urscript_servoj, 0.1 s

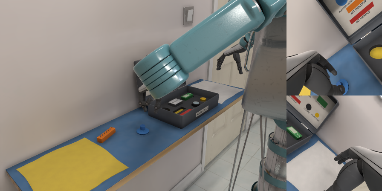R joints -4 53 -16 134 22 -72 45, 368 -289 138, 0 0 -100, 100 0 0, 96, tips 15 -12 123, 21 106 124, 4 106 125. L joints 42 52 -71 116 19 -74 79, 429 233 89, -5 -1 -100, -98 -18 5, 18, tips 15 -24 124, 15 -70 126, 7 -43 74. Torso joints 397. Base. Camera -137 835 488, 65 -65 -38, -72 -70 -3
servoj([-0.0692, 0.9322, -0.2793, 2.3328, 0.3838, -1.2557, 0.7868]) # right
rq_move(0) # right
set_thumb([0.015, -0.012, 0.123]) # right
set_index([0.021, 0.106, 0.124]) # right
set_middle([0.004, 0.106, 0.125]) # right
servoj([0.7400, 0.9003, -1.2342, 2.0256, 0.3344, -1.2942, 1.3741]) # left
rq_move(207) # left
set_thumb([0.015, -0.024, 0.124]) # left
set_index([0.015, -0.070, 0.126]) # left
set_middle([0.007, -0.043, 0.074]) # left
set_torso([0.397])
set_base([0.000, 0.000, 0.0000])

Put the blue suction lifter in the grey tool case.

servoj([0.6968, 0.9329, -1.2193, 1.9750, 0.2662, -1.2342, 1.4220]) # left
set_thumb([0.015, -0.023, 0.124]) # left
set_index([0.015, -0.070, 0.125]) # left
set_base([0.000, 0.000, -0.0001])
